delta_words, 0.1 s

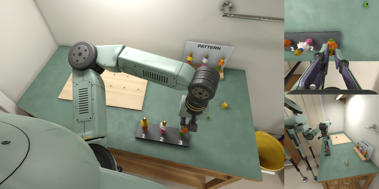R 154 601 282, 0 100 0, 97 0 -22, 13. Base. Camera 738, -2 82 57, 100 2 0

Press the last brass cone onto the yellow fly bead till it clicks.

R down 3 close 12 B500500500
